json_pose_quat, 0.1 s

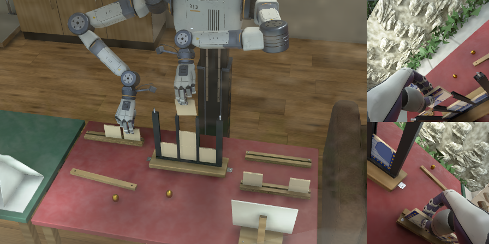R 412 -276 75, 0 -1 -100, 100 0 0, 3, tips 15 37 124, 24 54 125, 7 54 126, -10 42 56, -22 42 51. L 499 -11 336, 4 13 -99, -100 -1 -4, 3, tips 15 -39 125, 24 -57 125, 7 -57 125, -10 -43 56, -22 -41 51. Base. Camera 1880 337 1419, -74 -19 -64, -22 97 -4
{"right": {"position": [0.412, -0.276, 0.075], "rotation": [0.004, 0.708, 0.706, -0.001], "gripper": 0.003, "thumb": [0.015, 0.037, 0.124], "index": [0.024, 0.054, 0.125], "middle": [0.007, 0.054, 0.126], "ring": [-0.010, 0.042, 0.056], "little": [-0.022, 0.042, 0.051]}, "left": {"position": [0.499, -0.011, 0.336], "rotation": [0.061, -0.710, 0.701, 0.033], "gripper": 0.003, "thumb": [0.015, -0.039, 0.125], "index": [0.024, -0.057, 0.125], "middle": [0.007, -0.057, 0.125], "ring": [-0.010, -0.043, 0.056], "little": [-0.022, -0.041, 0.051]}, "base": [0.000, 0.000, 0.000]}

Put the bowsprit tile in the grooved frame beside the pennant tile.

{"right": {"gripper": 0.000, "thumb": [0.016, 0.045, 0.121], "index": [0.023, 0.050, 0.124], "middle": [0.006, 0.050, 0.124], "ring": [-0.010, 0.041, 0.057], "little": [-0.021, 0.041, 0.051]}, "left": {"position": [0.499, -0.012, 0.331], "gripper": 0.000, "thumb": [0.017, -0.050, 0.122], "index": [0.023, -0.052, 0.124], "middle": [0.006, -0.053, 0.124], "little": [-0.021, -0.041, 0.051]}}
